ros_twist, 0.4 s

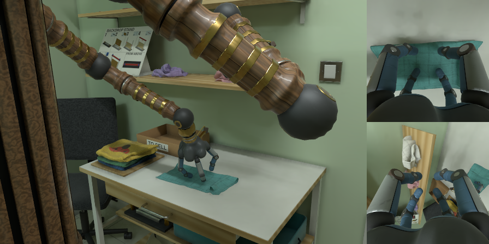R 683 -205 478, 77 16 -61, -57 61 -56, 49, tips 0 -34 179, 35 0 179, 0 34 179, -35 0 179. L 661 -8 34, 37 0 -93, 66 -71 26, 74, tips 0 47 179, 47 0 179, 0 -46 179, -47 0 179. Base. Camera -357 -725 617, 76 59 -28, 61 -79 -4

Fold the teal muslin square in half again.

right_twist: {linear: {x: 0.000, y: 0.000, z: 0.000}, angular: {x: 0.00, y: 0.00, z: 0.00}}
right_gripper: {position: 0.049}
right_thumb: {thumb_x: 0.000, thumb_y: 0.000, thumb_z: 0.000}
right_index: {index_x: 0.000, index_y: 0.000, index_z: 0.000}
right_middle: {middle_x: 0.000, middle_y: 0.000, middle_z: 0.000}
right_ring: {ring_x: 0.000, ring_y: 0.000, ring_z: 0.000}
left_twist: {linear: {x: -0.001, y: 0.000, z: -0.004}, angular: {x: 0.00, y: 0.00, z: 0.00}}
left_gripper: {position: 0.074}
left_thumb: {thumb_x: 0.000, thumb_y: 0.000, thumb_z: 0.000}
left_index: {index_x: 0.000, index_y: 0.000, index_z: 0.000}
left_middle: {middle_x: 0.000, middle_y: 0.000, middle_z: 0.000}
left_ring: {ring_x: 0.000, ring_y: 0.000, ring_z: 0.000}
cmd_vel: {linear: {x: 0.000, y: 0.000}, angular: {z: 0.000}}
